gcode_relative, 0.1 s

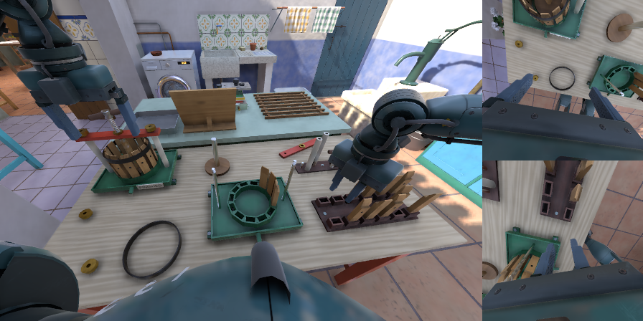R 381 -210 181, -1 -1 -100, -74 -67 1, 31. L 369 338 319, -2 1 -100, 26 -96 -1, 110. Base. Head 7 43. Camera 111 10 509, 73 9 -68, 12 -99 0

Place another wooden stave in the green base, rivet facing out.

T1 G91 G1 X2.8 Y-13.1 Z0.3 A0.3 B0.1 C-4.1 S31.0
